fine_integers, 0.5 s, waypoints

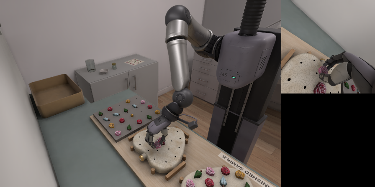R 517 -21 90, 0 0 -100, 93 -36 0, 17, tips 13 24 104, 20 54 105, 5 53 105, -9 36 47. Base. Camera 808 309 569, -49 -71 -51, -81 59 -5
51683,-2093,9043,25924,17741,-58,1724,1281,2381,10398,2044,5383,10513,528,5348,10471,-863,3575,4677,0,0,0

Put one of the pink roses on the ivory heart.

51543,-2073,6969,25916,17746,-70,280,1358,3563,10058,1930,4709,10317,506,4771,10253,-861,3579,4669,-16,3,1
